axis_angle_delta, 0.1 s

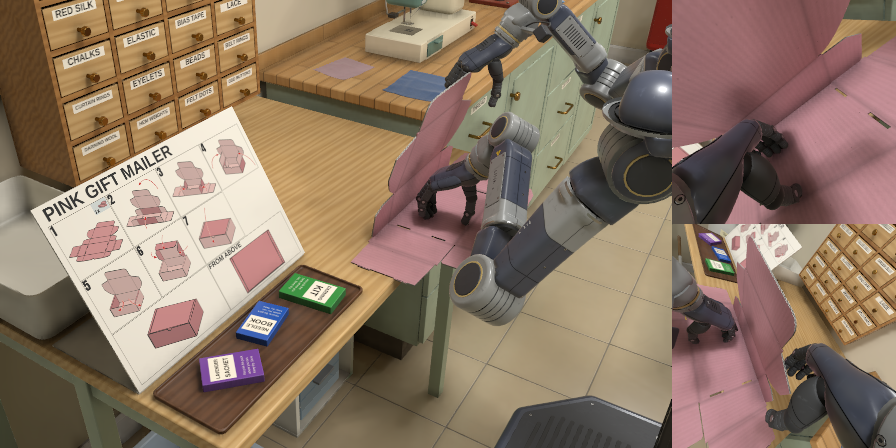R 467 -154 983, 0 0 -100, 76 65 0, 60, tips 15 9 124, 21 84 125, 4 84 126, -12 85 122, -28 87 109. L 424 33 818, -1 0 -100, -100 -1 1, 56, tips 16 -11 124, 21 -82 126, 4 -82 125, -12 -83 122, -28 -85 109. Base. Camera -26 1155 1554, 45 -71 -54, -84 -54 0

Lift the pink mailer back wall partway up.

right position: -3.0 -0.3 -1.1; rotation: 0.24 -0.24 0.94 7.4; gripper: 5.9; thumb: 0.0 -0.1 0.0; index: 0.1 -0.2 0.1; middle: 0.0 0.0 0.0; ring: 0.0 0.0 0.0; little: 0.0 0.0 0.0
left position: -0.1 0.0 -0.7; rotation: 0.14 0.99 -0.06 1.5; gripper: 5.9; thumb: 0.0 0.0 0.0; index: -0.1 -0.3 0.0; middle: 0.1 -0.3 0.1; ring: 0.0 -0.1 0.0; little: 0.0 0.0 0.0
base: 0.0 0.0 0.0
